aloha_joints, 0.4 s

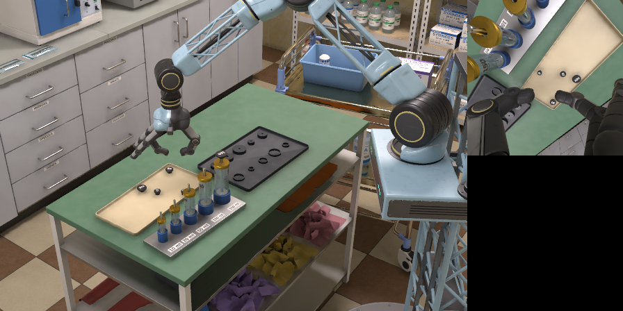R joints 37 51 41 90 -39 54 14, 785 -138 172, -1 0 -100, 100 4 -1, 35, tips 0 -31 158, 30 125 157, 0 28 160, -30 125 156. Torso joints 625. Camera 464 1643 1300, 6 -84 -53, -100 -7 0
[0.647, 0.892, 0.709, 1.567, -0.673, 0.950, 0.242, 0.23, 0.000, -0.031, 0.158, 0.030, 0.125, 0.157, 0.000, 0.028, 0.160, -0.030, 0.125, 0.156, 0.625]

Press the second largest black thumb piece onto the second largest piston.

[0.579, 1.111, 0.747, 1.256, -0.774, 1.066, -0.176, 0.23, 0.000, -0.031, 0.158, 0.030, 0.125, 0.156, 0.000, 0.028, 0.160, -0.030, 0.125, 0.157, 0.625]
